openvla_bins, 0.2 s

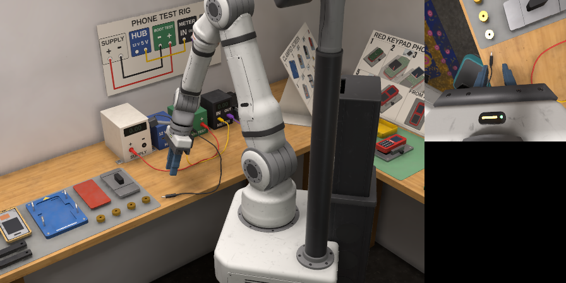R -124 83 1646, -22 91 34, -35 -41 85, 31. Base. Camera 976, -4 -87 -50

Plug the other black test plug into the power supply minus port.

126 145 126 133 113 127 73 128 128 128
